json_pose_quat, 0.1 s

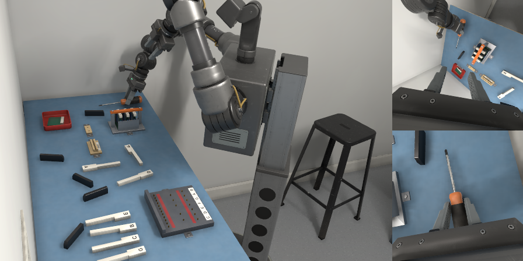R 594 -256 29, 34 25 -91, 59 -81 0, 30. L 426 -86 354, 58 -23 -78, -53 62 -58, 48. Base. Camera -78 1337 892, 17 -85 -50, -96 -25 9
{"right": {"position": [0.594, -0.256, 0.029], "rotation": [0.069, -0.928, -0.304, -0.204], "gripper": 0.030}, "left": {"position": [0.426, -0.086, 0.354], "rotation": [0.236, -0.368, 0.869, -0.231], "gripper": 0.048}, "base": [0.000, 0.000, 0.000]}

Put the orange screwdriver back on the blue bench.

{"right": {"position": [0.594, -0.256, 0.017], "rotation": [0.069, -0.928, -0.304, -0.205], "gripper": 0.000}, "left": {"position": [0.426, -0.085, 0.354]}}
